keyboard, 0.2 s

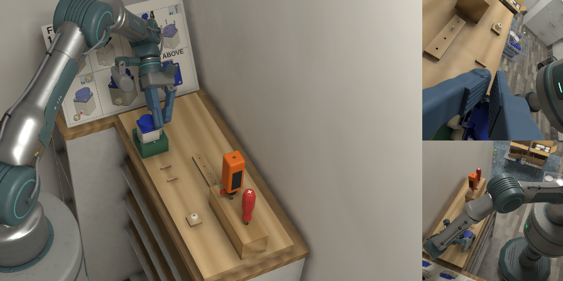R -77 1358 1297, 22 57 -79, -80 -36 -48, 5. Base. Camera 1503, 3 74 67, 100 -4 0

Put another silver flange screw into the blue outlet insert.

> f1 x5
